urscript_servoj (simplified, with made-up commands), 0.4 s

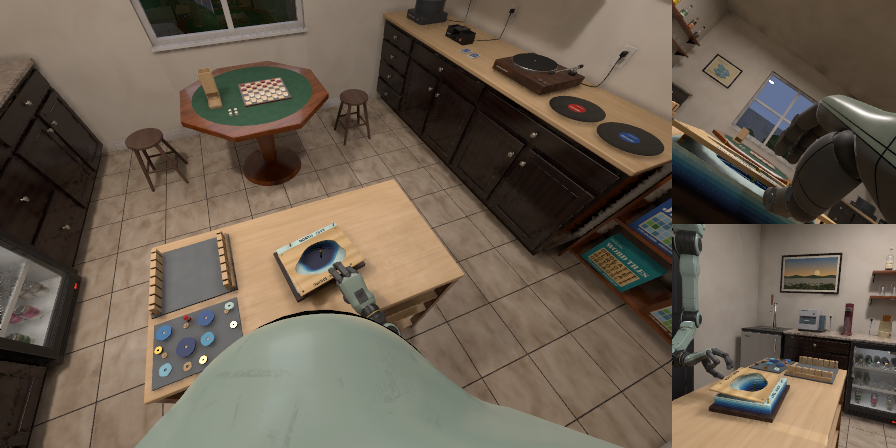R joints 47 -12 82 99 -71 -112, 487 -70 105, 75 31 -59, 54 23 81, 42, tips 19 25 149, 31 86 150, 8 87 149, -13 48 79. Torso joints 783. Base. Camera 103 -11 954, 59 -9 -80, -15 -99 0
servoj([0.8156, -0.2155, 1.4353, 1.7194, -1.2376, -1.9526])
rq_move(161)
set_thumb([0.019, 0.025, 0.149])
set_index([0.031, 0.086, 0.150])
set_middle([0.008, 0.087, 0.149])
set_ring([-0.013, 0.048, 0.079])
set_torso([0.783])
set_base([0.000, 0.000, 0.0000])

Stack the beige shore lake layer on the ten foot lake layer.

servoj([0.8167, -0.2027, 1.5755, 1.5822, -1.3184, -1.8082])
rq_move(162)
set_thumb([0.019, 0.025, 0.148])
set_base([0.000, 0.000, -0.0002])
